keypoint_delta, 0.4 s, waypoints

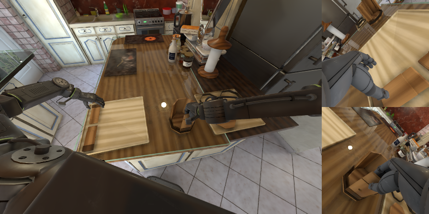R 135 445 284, 0 100 0, -21 0 98, 3, tips 12 32 105, 20 47 105, 5 47 105, -9 36 47, -18 35 42. L -403 537 415, 1 100 2, -98 1 -18, 68, tips 12 1 104, 18 -80 105, 4 -80 105, -10 -80 102, -22 -78 91. Base. Head 18 52. Camera 611, 0 79 61, 100 0 0

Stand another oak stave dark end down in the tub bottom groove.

R500500500500500504502500495t501513495i499495498m500493497r500500500l500500500 L468522501503500493494501495t501499500i500500500m500500500r500500500l499498499 B500500500 E500500
